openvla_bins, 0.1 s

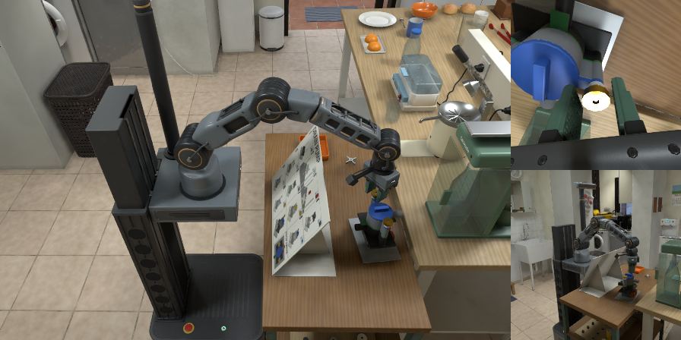R 371 68 1244, 5 72 69, -54 -56 63, 35. Base. Camera 1964, -4 -73 -69

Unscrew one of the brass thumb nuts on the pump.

128 128 128 129 134 134 52 128 128 128
